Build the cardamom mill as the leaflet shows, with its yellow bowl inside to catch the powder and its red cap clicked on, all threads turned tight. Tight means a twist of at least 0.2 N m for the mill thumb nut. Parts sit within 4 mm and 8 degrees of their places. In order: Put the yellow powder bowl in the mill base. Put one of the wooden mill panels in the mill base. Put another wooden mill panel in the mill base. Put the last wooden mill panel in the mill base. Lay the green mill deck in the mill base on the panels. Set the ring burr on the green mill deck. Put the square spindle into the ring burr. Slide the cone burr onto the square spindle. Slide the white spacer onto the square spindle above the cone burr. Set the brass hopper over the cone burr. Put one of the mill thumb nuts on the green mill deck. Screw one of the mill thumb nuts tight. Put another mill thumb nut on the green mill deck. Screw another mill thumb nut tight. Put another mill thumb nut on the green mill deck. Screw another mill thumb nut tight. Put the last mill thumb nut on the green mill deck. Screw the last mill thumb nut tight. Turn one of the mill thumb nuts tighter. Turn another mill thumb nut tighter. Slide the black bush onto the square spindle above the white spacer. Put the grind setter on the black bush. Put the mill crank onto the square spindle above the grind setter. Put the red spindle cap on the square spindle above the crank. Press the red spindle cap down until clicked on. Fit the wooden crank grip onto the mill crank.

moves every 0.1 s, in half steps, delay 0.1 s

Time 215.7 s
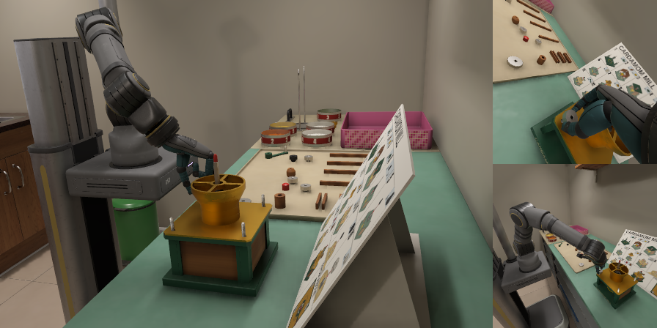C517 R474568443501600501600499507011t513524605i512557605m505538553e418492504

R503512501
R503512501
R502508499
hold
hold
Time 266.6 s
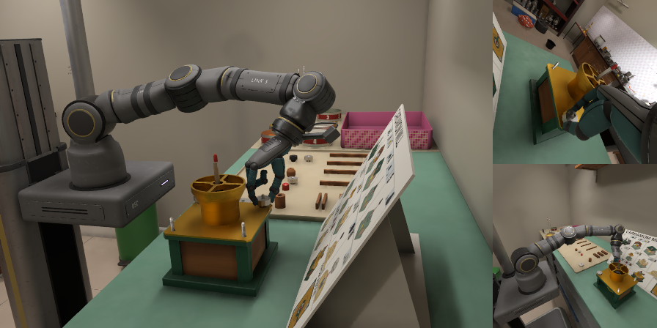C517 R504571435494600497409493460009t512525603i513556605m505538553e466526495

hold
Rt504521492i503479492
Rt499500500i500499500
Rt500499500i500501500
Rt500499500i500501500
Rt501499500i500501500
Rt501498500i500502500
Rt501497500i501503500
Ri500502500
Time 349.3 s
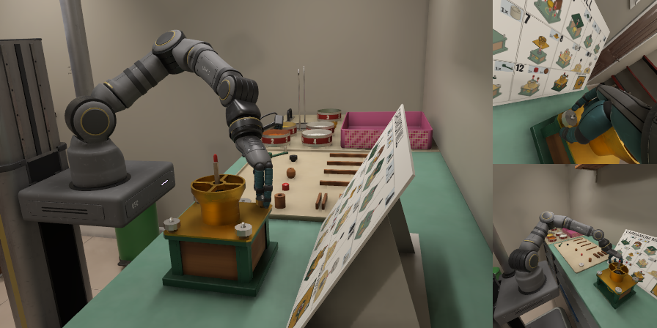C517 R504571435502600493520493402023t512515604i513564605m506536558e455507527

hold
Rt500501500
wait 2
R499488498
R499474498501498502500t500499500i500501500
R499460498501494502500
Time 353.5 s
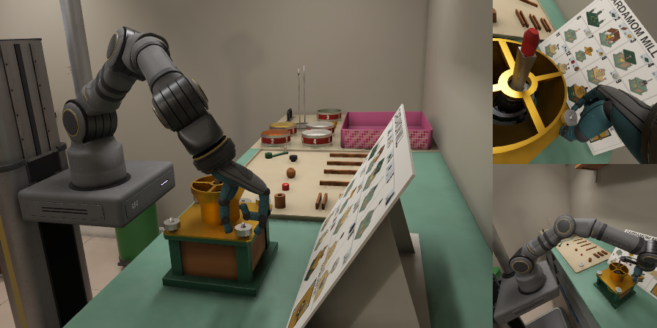C517 R495571405486599499599514506020t513517604i513562605m506536563e444505470

Rt500505500i500496500
hold
Rt500504500i500496500
Rt500504500i500496500
Rt500501500i500501500
Rt501515496i502486496m500500498
Rt503530487i504471487m500500497
Rt505540479i506462479
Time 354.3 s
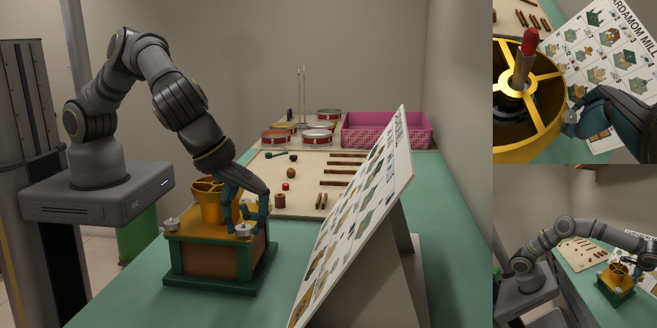C517 R495571405486599499599514506012t513522605i513558605m506536562e444505470

Rm500500497
Rt506538479i505463479m500500497
hold
Rm500500497
hold
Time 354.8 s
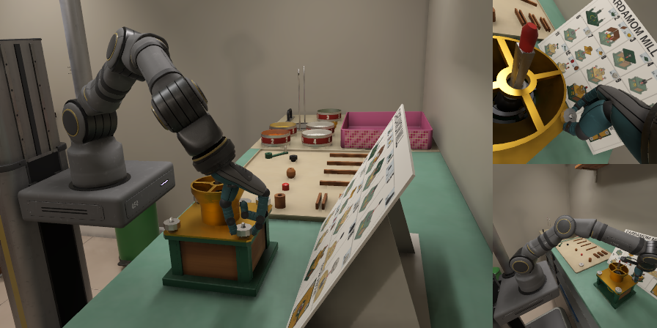C517 R495571404486599499599514506008t511525604i513555604m506536557e444505469

R500498504500500500500
R501498502500506500500t508537479m500500498
R501498502500514500500
R501498502500520500500
R502498504500522500500m500501499
R502498504500522500500
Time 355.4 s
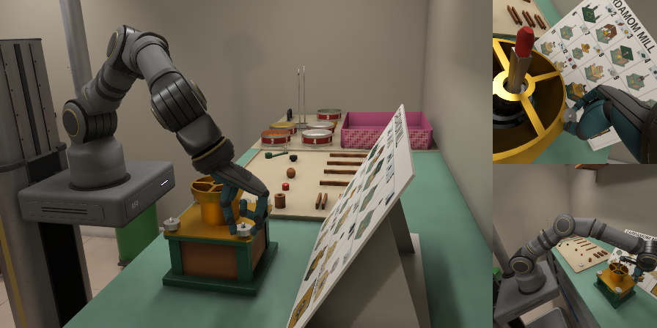C517 R495571404486599500599514499008t510525604i514555604m506536554e444504471

R502498504500522500500
R501498502500522500500e510494520
R501498502500522500500t512537479m500501499
R501498502498522501500
R501498502500522500500
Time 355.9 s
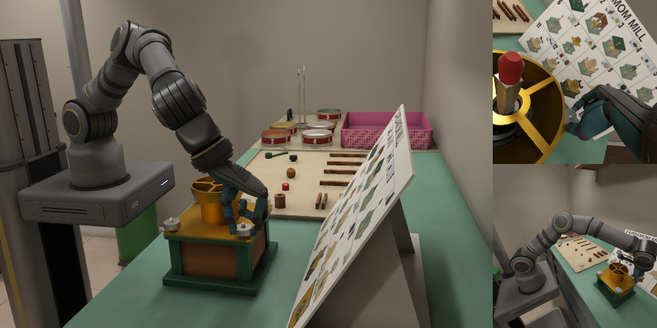C517 R495571404487599502597513482008t507525603i514555604m506537553e445502474

R501498502501522502500
R499498503501522502500t514537478i506466480
R499498503500518500500
R499498503500512500500
R501498502500508500500t516537478
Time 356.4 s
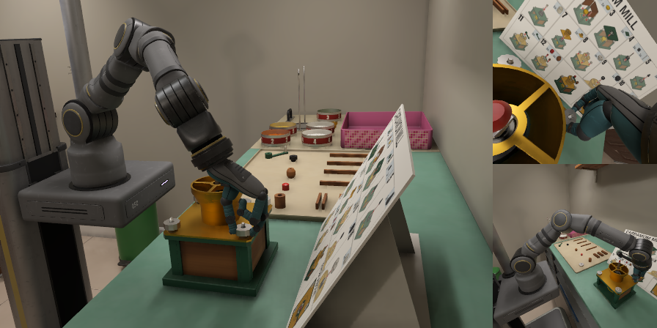C517 R495571404487599505593514466007t506526603i514554604m506538553e446501477

R502498504499508503500
R502498504498508501500
R502498504500508500500
R502498504500508500500
R502498504501508502500t517537478i507466481
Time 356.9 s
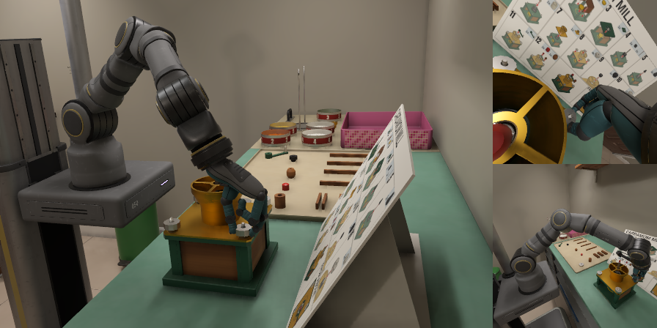C517 R495571404488599505591513461007t507526603i514554604m506538553e446500478

R502498504501508502500
R502498504501508502500
R503498505500508500500
R503498505500510500500i507467482
R503498505500510500500
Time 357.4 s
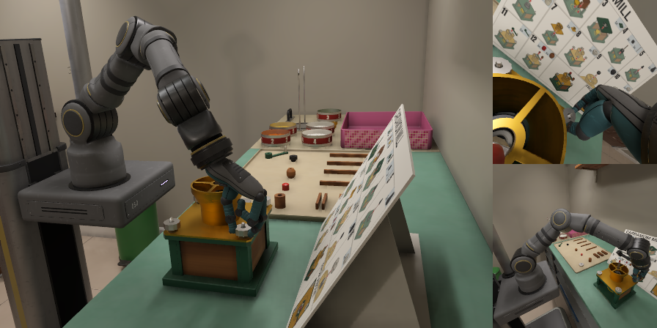C517 R495571404488599506589514456008t509525603i513554604m506538553e447500479

R504498507500508500500
R504498507500508500500
R504498507501508502500t516538477
R503498505501508502500
R504498507500508500500
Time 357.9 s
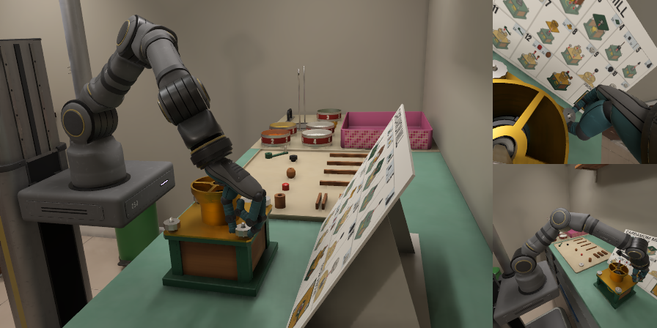C517 R495571404488599506586513451008t509526603i513554604m506538553e447500480

R504498507500508500500
R505498506502510499500
R505498506503510501500
R505498506500508500500
R501498502500498500500
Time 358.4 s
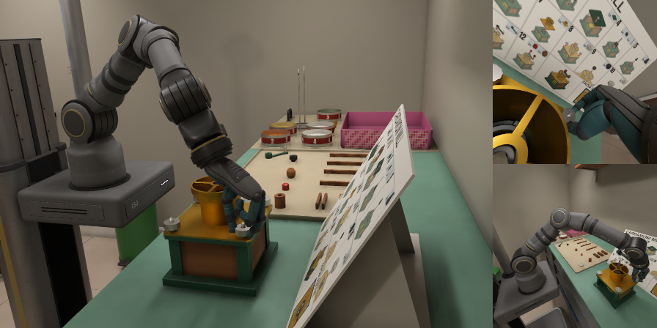C517 R495571404489599507583513446008t510525604i513554604m506538553e447500481

hold
R501498502500496500500
hold
Rt503535479i507467479
R504498504500500500500
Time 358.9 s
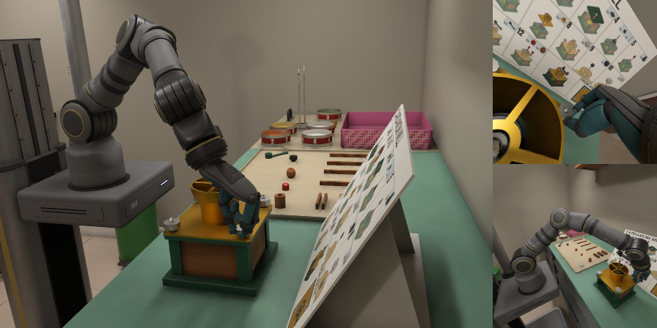C517 R493571402488599506583513446000t517531602i514548603m506538552e447500481

Ri505480486
Rt502531480i505479485
R508498503t502532480
R503500501500500500500i505478484
Rt501533479
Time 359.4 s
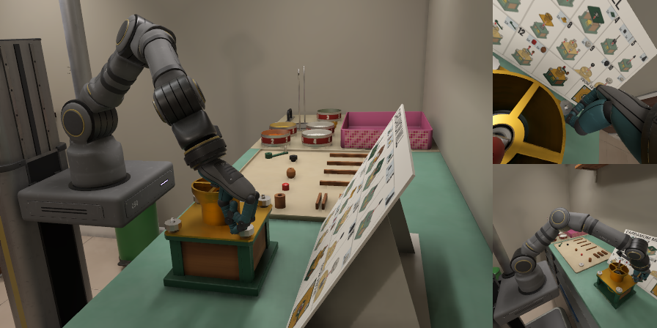C517 R492571402488599506583513446000t518534602i515538600m506538552e447499481

Rt501533478
Rt500529479
Rt500528479
Rt501527480i504480484
Rt500520486i502488490m500500501
Rt496498498i498508502m500499505
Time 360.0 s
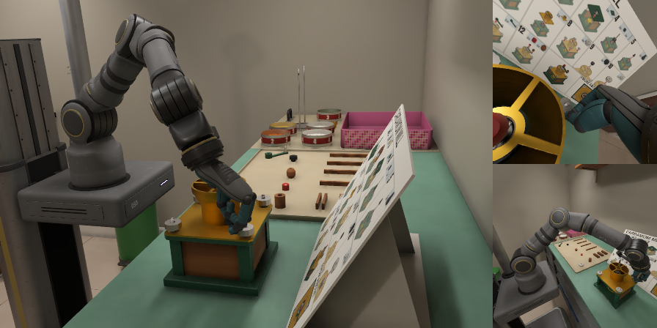C517 R491571402488599506583513446000t521538601i516536600m506538552e446499480

Rt493476503i495528507m500499506
Rt493472503i495531507m500498506
Rt494477502m500500502
Rt497490501i498512501m500500502
Rt498498500i500503500m500500502
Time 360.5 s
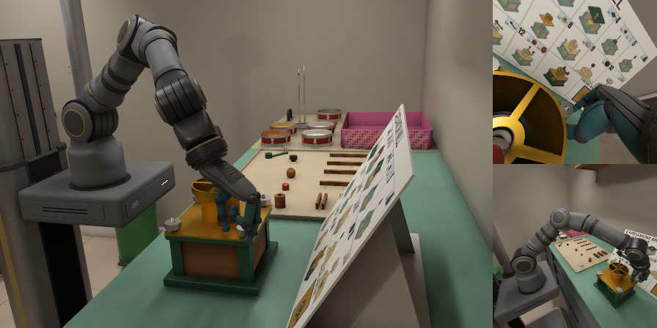C517 R493571402488599506583513446023t516514603i511565606m506536559e447499480

Rt499501501i500499500m500500503
Ri501497499
Rt500502500
Ri501498499
Rt500501500
Rt499501500
Ri500499500
R506490504
R514478511502500499500
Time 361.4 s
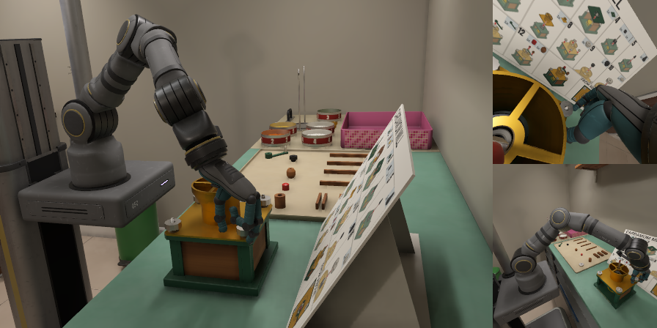C517 R493571402488599506583513446024t513514604i512565605m506537562e447499480

R514470511i501499500
R508470507
R503478501
hold
hold
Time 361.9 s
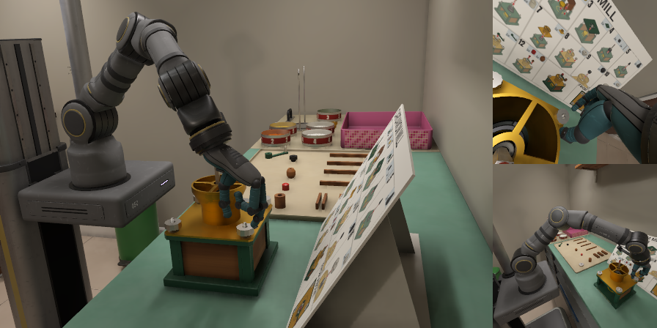C517 R495566404489599507583513446023t513514604i513564606m506537562e446498482

hold
R500500500499492498500i500501500
R500500500498482496500
R498498501497472495500
R501498502497466495500
R499498503498462492500
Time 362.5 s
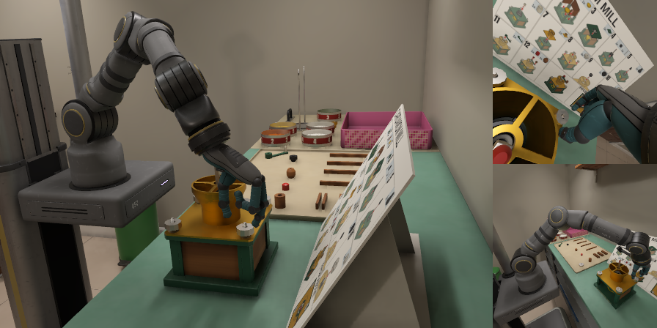C517 R495566404489599505587512452023t513514604i513564606m506537562e445498480

R501500502498462492500
R498500501498462492500
R500500500498462492500
R498500501500462491500
R499500503500462491500
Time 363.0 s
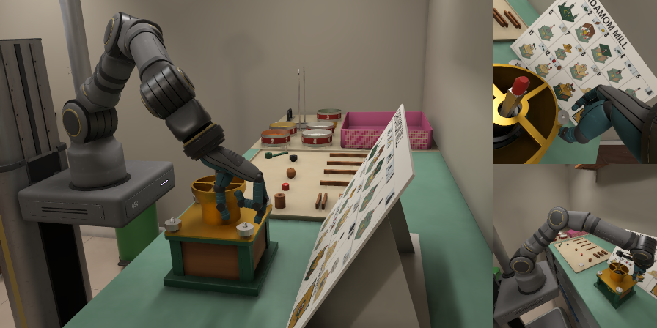C517 R495566404495600500598505483023t513514604i513564606m506537562e441498475

R501500502501468493500
R500500500500476496500
R500500500501486497500
hold
hold
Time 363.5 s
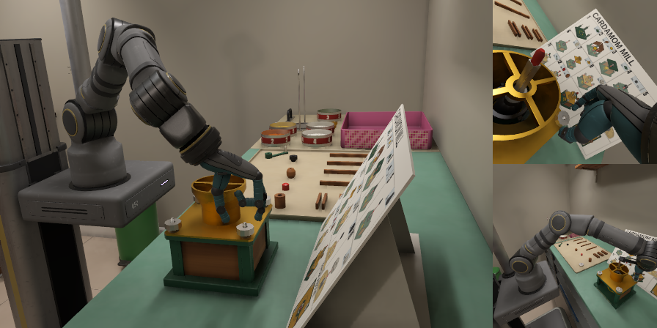C517 R495566404500600500600500506023t513514604i513564606m506537562e440501470

hold
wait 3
R503510501
R503520501
R505528502
R503526501
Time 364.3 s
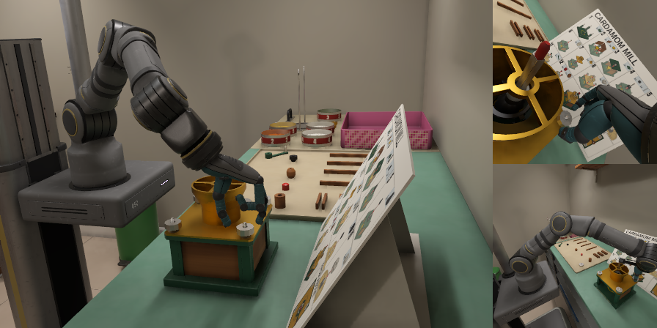C517 R495568405500600500600500506023t513514604i513564606m506537562e440501469

R503518501
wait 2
R500500500
hold
R500500500501500502500
R502500499500500509500
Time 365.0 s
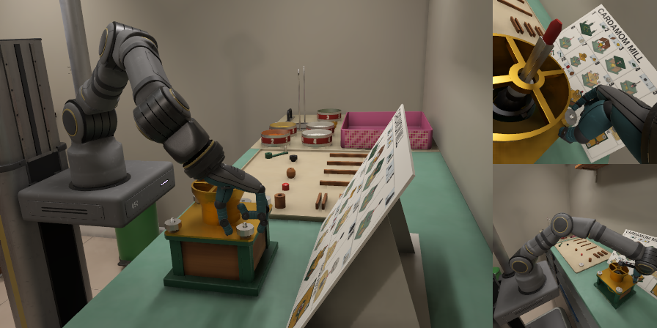C517 R496571405500600500600500506023t513514604i513564606m506537562e441502469

R504500500499500516500
R504500500496500520500
R504498500496500520500
R503498501498500514500
hold
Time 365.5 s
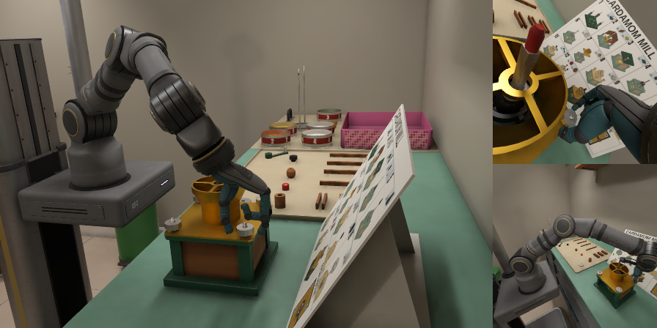C517 R496571405488599499599513506023t513514604i513564606m506537562e443505469

R500500500
Rt500502501i500497500
Rt500504500i500495499
Rt501518497i502482496m500500499
Rt500503500i500497500m500500501
Rt501512497i501489497m500500499
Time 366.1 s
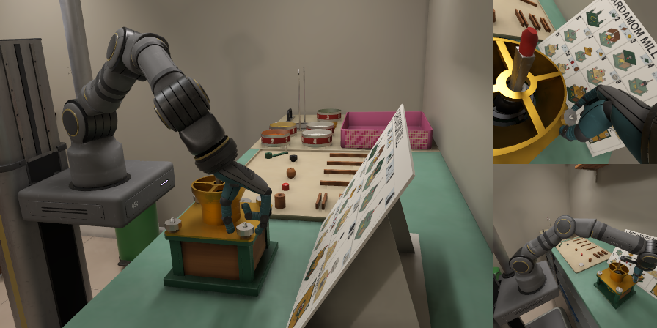C517 R496571405486599499599514506015t513520604i513558604m506537562e444505469

Rt502524491i503476490m500500497
Rt504537481i506464480m500500497
Rm500500497
Rt505536481i503465480m500500497
hold
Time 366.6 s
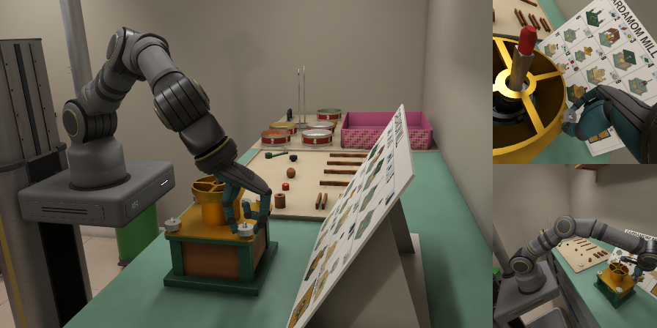C517 R496571405486599499599514506009t512524603i515555604m506537559e444505469

Rt506537480m500500497
hold
hold
R500500500500508500500m500500498
R499500498502516499500e508496512
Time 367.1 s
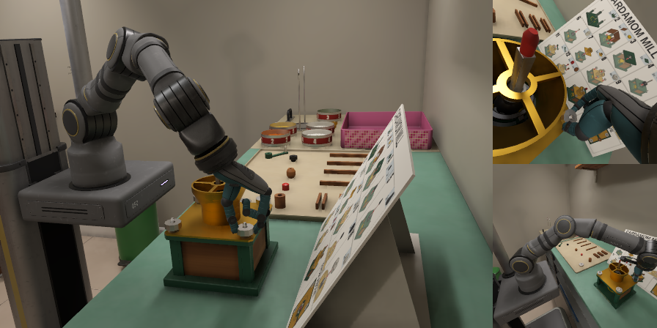C517 R496571405486599499599514506009t512524604i514555604m506537555e444505469

R499500498502522499500
R499500498501522502500t508537480m500501499
R499500498501522502500
R499500498498522501500
R499500498500522500500
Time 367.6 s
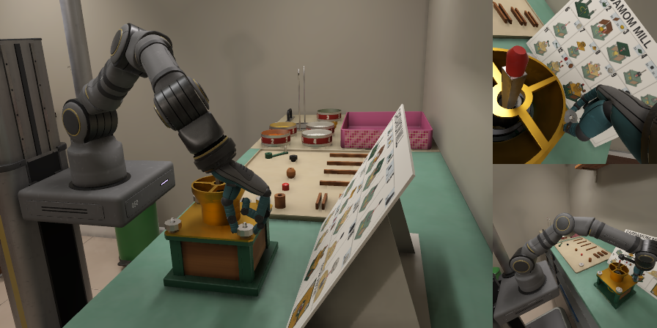C517 R496571405486599502599514490009t510524603i514555604m506538553e445504472

R499500498498522501500
R498500496500516500500
R498500496500512500500t512537480
R498500496500510500500
R498500496499508503500t514537479
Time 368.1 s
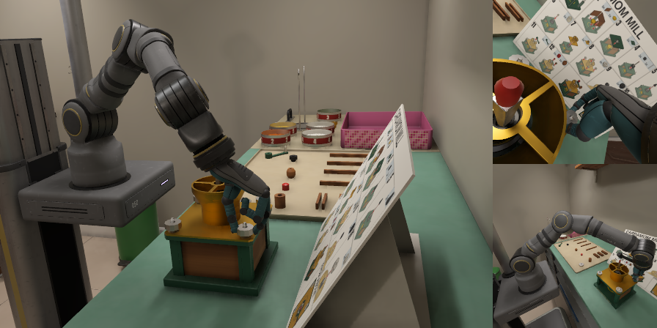C517 R496571405487599504597513479009t507524603i515554604m506538553e445502475

R498500496499508503500
R498500496498508501500
R498500496500510500500
R499500498500500500500t516537479i505466480
hold
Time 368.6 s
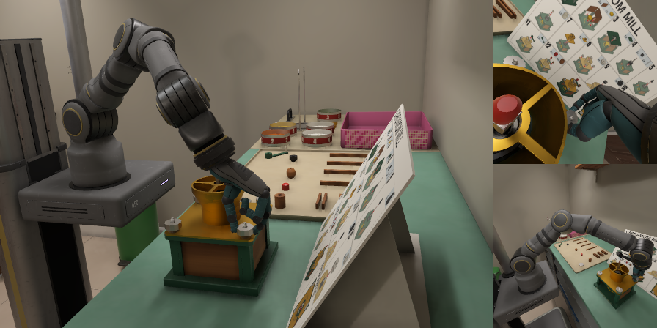C517 R496571405487599504595513472009t507524603i515554604m506538553e446501476

hold
hold
Rt517538478
R499500498
R499500498501508502500
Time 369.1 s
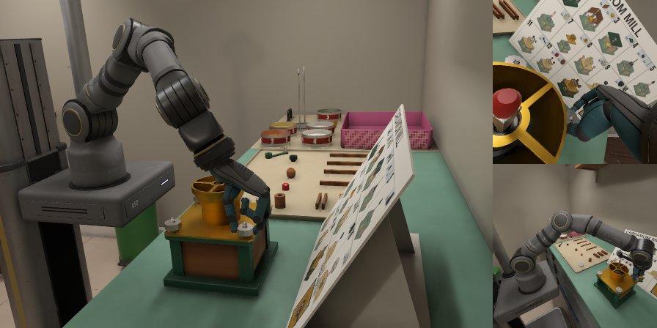C517 R496571405487599504596513475009t508524603i515554604m506538553e446501476

R498500496499514503500
R498500496499514503500
hold
hold
hold
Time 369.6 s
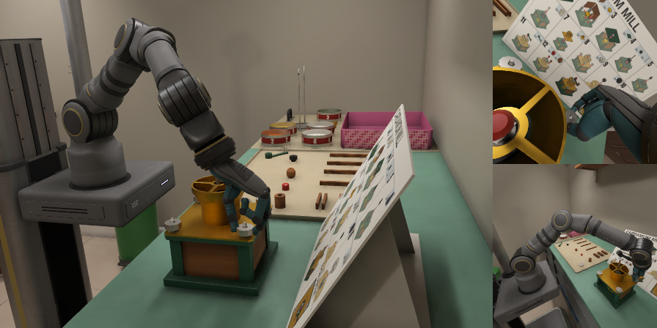C517 R496571405487599505594514469010t509524604i515555604m506538553e446501477

Rt510522492i502481493
Rt499500500i500499500
Rt500499500i499501500
Rt500498500i498501500
Rt501498500i499501500
Rt501498500i500501500
Rt502493500i499506500m500499503
Rt502494500i498508500m500499506
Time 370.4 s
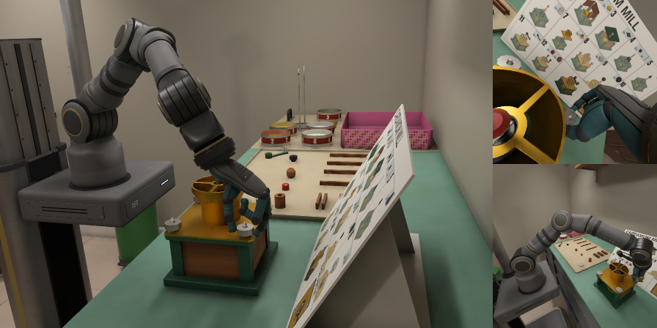C517 R496571404486599505594515468015t509521604i515558605m506538553e446501477

Rt502496500m500498506
Rt502499500i499502500m500500505
Rt502500501i500498501m499500504
hold
Ri500498500
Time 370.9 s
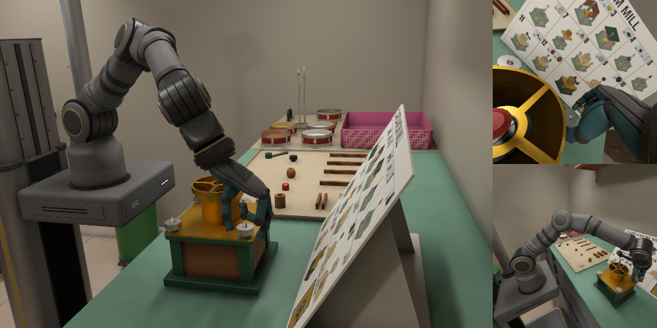C517 R496571404486599505594515468022t512515604i513565605m506536560e446501477

Rt500501500
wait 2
R500488500
R500474500t500499500i499501500
R499458503499496498500
R498448505499490498500i500501500
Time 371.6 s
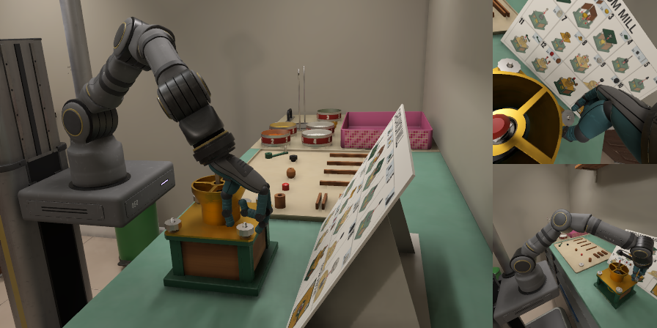C517 R496568405486599505594515468021t513516604i513563605m505536562e446501477

R494438510499482498500
R491432513499474498500
R488432521500468496500
R485438528500462496500
R481444534502458495500
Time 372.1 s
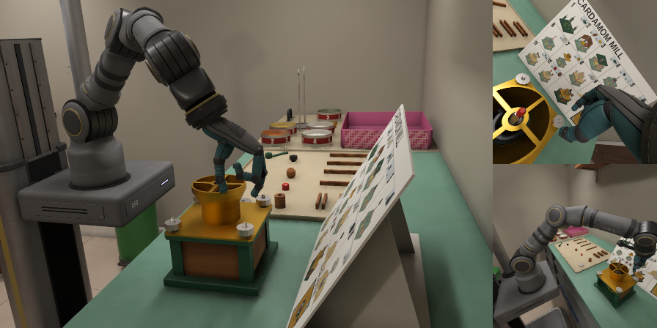C517 R494554408488599501598512486022t512515604i513564605m505536562e441496478

R479448539501458493500
R476452541501458493500
R474456547502458495500
R473460549503458496500
R472464552502458495500
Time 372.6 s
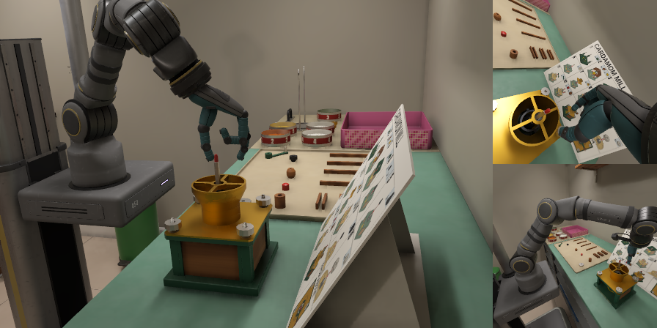C517 R490544416493600498598508516022t512515604i513564605m505536562e435490480

R471472553502458495500
R469480554502458495500
R470490555503458496500
R470500555504458496500
R471514553505458497500e492492515
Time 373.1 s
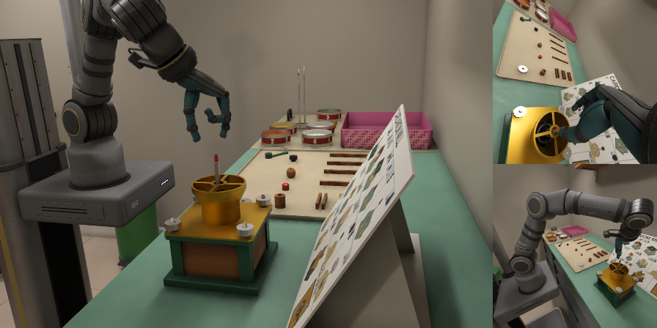C517 R483538428498600497588503548022t512515604i513564605m505536562e428485484

R472526547505458497500
R477538543505458497500
R479546535504458496500
R485556528505458497500
R488560521505458497500
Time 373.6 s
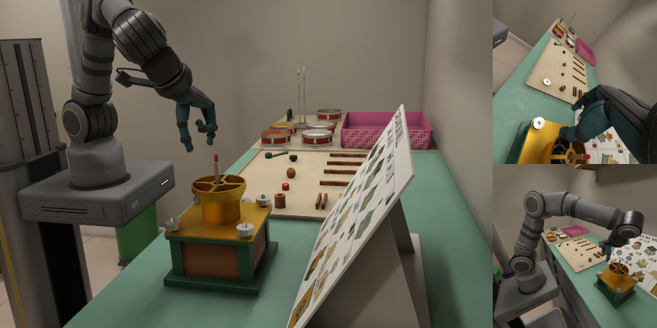C517 R477544439501600501567499574022t512515604i513564605m505536562e427484486

R492564515504458498500
R494564510504458498500
R496560506504462498500
R497550504504468498500
R499538503504476498500
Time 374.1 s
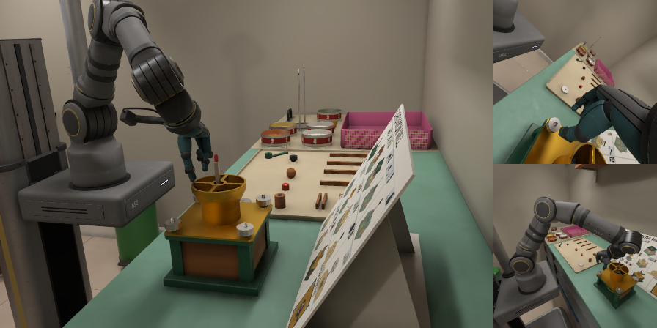C517 R475559443502600505539495592022t512515604i513564605m505536562e433489481

R498528501502484499500
R500516500503490501500
hold
hold
hold
